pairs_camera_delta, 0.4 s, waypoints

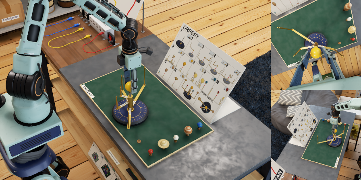R -22 -24 1582, 0 74 68, 44 61 -66, 54. Base. Camera 1242, 1 -74 -68

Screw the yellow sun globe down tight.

position x=+0 y=+1 z=+0 rotation rx=+0.2 ry=-32.3 rz=-29.8 | base forward=+0 left=+0 turn_left=+0.0
